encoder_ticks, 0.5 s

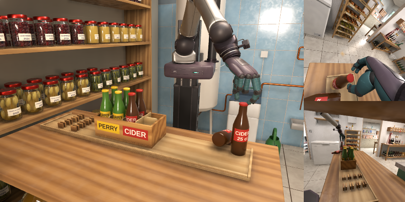R joints -23 45 1 77 32 27 -49, 627 314 213, 0 0 -100, 68 74 0, 41, tips 15 19 124, 24 74 126, 6 74 125, -10 40 66, -21 39 59. Torso joints 765. Camera 1387 251 410, -91 -31 -28, -32 95 0
1784,2563,2055,2921,2409,2354,1496,41,15,19,124,24,74,126,6,74,125,-10,40,66,-21,39,59,765

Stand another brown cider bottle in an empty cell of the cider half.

1794,2588,2072,2925,2415,2327,1479,28,15,26,124,24,66,126,6,67,125,-10,40,66,-21,39,59,765
